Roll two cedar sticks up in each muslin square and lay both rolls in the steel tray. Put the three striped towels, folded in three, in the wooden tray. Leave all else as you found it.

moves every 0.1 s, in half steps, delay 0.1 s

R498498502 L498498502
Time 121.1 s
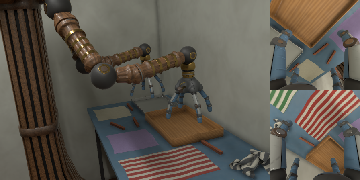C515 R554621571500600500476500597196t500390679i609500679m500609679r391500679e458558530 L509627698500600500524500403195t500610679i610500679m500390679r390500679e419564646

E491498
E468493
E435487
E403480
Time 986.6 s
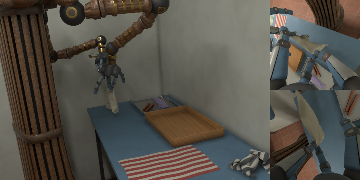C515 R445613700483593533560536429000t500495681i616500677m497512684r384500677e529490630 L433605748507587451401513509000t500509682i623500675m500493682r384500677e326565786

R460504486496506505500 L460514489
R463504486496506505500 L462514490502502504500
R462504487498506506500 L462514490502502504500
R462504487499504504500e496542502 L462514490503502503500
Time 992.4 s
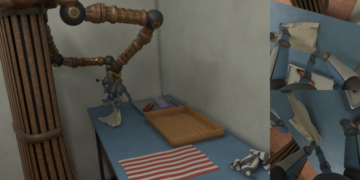C515 R457651705491599513551516415000t500495681i616500677m497512684r384500677e522509649 L444651754498598481402502521000t500509682i623500675m500493683r384500677e341572781

R524520512498506493500 L522520508507500498500
R524520512498506493500 L522520508
R522520510497506495500 L524520509506498499500
R525520510497506495500 L524520509506498499500e529498503
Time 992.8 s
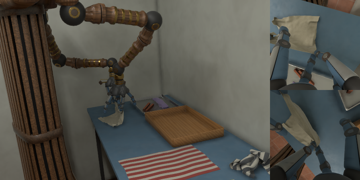C515 R462655707496599511548512413000t500495681i616500677m497512684r384500677e520511652 L449655756499599485402502521000t500509682i623500675m500493683r384500677e347573780

R525520510499504494500 L524520509505500497500e527496501
R522522510499504494500 L522518510505500497500
R524522512499506494500 L522518508506498499500
R524520512499508494500 L521520509506498499500
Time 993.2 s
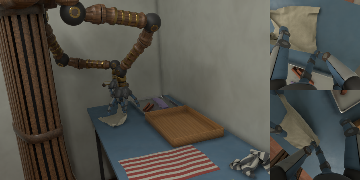C515 R468660710500599510545509411000t500495681i616500677m497512684r384500677e519514655 L454660758499599488402502520000t500509682i623500675m500493683r384500677e352573780

R525520510499508494500 L522522508504500498500
R525522510499506494500 L522520510505500497500
R524522512499506494500 L522520510507498498500
R522520510499508494500 L521520509
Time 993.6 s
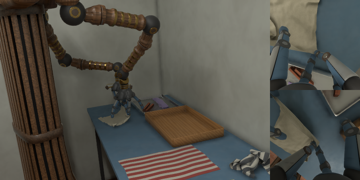C515 R474665713504599509540507409000t500495681i616500677m497512684r384500677e517517656 L459665761500600491402502519000t500509682i623500675m500493683r384500677e358573778

R522520510498508496500 L522520508504500498500
R522520510498506496500 L522518508505500497500
R519516508499504494500e494524498 L517516508
R512510504501504496500e499524489 L512510504504498498500
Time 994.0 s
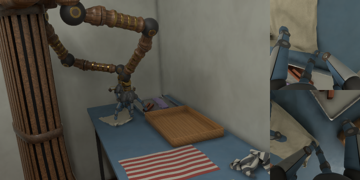C515 R479670716508599507536504407000t500495681i616500677m497512684r384500677e516521657 L464670763501600494402502519000t500509682i623500675m500493683r384500677e363574777

R507504501e500516490 L504504501
hold
L498498499
hold
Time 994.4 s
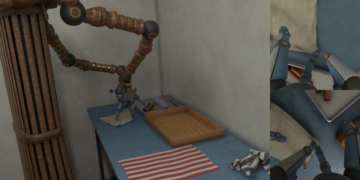C515 R480671716509599508535504406000t500495681i616500677m497512684r384500677e516523656 L465671764501600495402502518000t500509682i623500675m500493683r384500677e363574777

hold
hold
R497500497 L494496495
R495498496499500502500 L489496491
R492496494 L483494489
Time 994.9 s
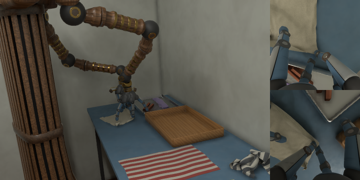C515 R479671716508599508535504406000t500495681i616500677m497512684r384500677e516523656 L464671763502600495402502518000t500509682i623500675m500493683r384500677e362574777

R492496494500500503500 L478492485
R492498494499500504500 L477494484500498500500
R493498492 L477496484e488502503
R493500492499500502500 L477498484499498502500
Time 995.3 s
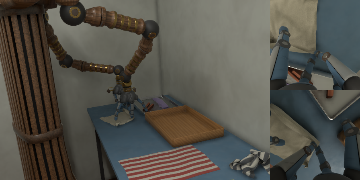C515 R478670715506600507535504406000t500495681i616500677m497512684r384500677e516522655 L459669760502600495402503517000t500509682i623500675m500493683r384500677e357575777

R492502494499500504500 L477500487
R492504494 L478504485500498500500
R492504491500500503500 L477508487500496500500
R492504491 L476508486
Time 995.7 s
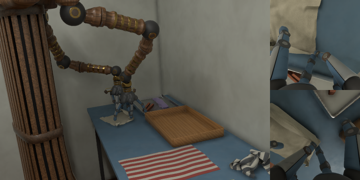C515 R476671714503600507535505406000t500495681i616500677m497512684r384500677e516523655 L455671757502600495401503515000t500509682i623500675m500493683r384500677e352577776

R493504492499500502500 L477508487502498501500
R494504495 L483508489502498501500
R495504496499500502500 L488504493
hold
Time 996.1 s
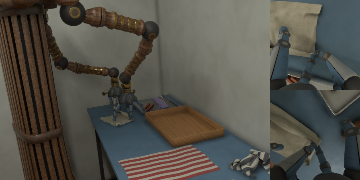C515 R475672713502600506535505406000t500495681i616500677m497512684r384500677e516524655 L451672755502600495401502514000t500509682i623500675m500493683r384500677e349578774

R498498496 L498500496
R498498496
hold
Lt500477486i509500494
Rt500511494i507500497m503477485r493500497 L498498499t500486490m500520488r492500497
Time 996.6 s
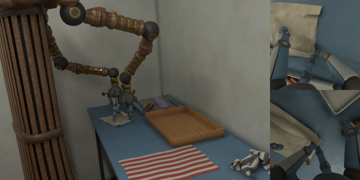C515 R475672713502600506535505406000t500495681i616500677m497512684r384500677e516524655 L451673755501600495401502514000t500509682i623500675m500493683r384500677e349578774

Rt500494497i520500489m503500495r483500491 Lt500503496i516500489m500499496r479500489
Rt500482499i523500486m503510495r475500485 Lt500514497i521500484m500484497r478500487
Rt500479499i521500485m503516497r481500487 Lt500516499i517500486m500479499r485500489
Rt500481501i513500490m501515499r487500489 Lt500514500i508500493m500480499r493500494
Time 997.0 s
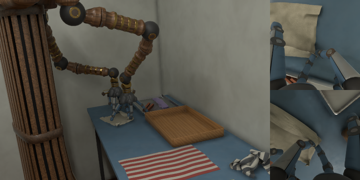C515 R475673713502600506535504406019t500480680i639500663m500519679r359500662e516524655 L451673755501600495401502514020t500521679i642500661m500482679r362500665e349578774

Rt500493499m500508500r495500496 Lt500505500i504500497m500491499r495500496
Rt500499499m500501500r492500493 Lm500498499
Rt500502499r495500496 Lt500499500m500501500
Lr495500495
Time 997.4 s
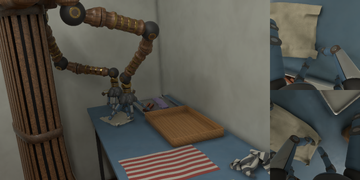C515 R475672713502600506535504406033t500474679i646500657m500526679r354500658e516524655 L451673755501600495401502514033t500527679i645500658m500474679r358500661e349578774

Lr496500496
Lr496500496
Lr497500497
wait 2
Lr497500497
Lr497500497
Lr497500497
Lr497500497
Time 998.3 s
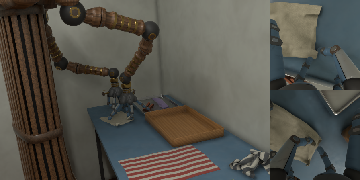C515 R475672713502600506535504406032t500474679i646500657m500526679r354500658e516524655 L451673755501600495401502514032t500526679i645500659m500474679r362500665e349578774

hold
Lr495500496
hold
R498492499 L498492499r494500495
R500484497 L498484499r495500496
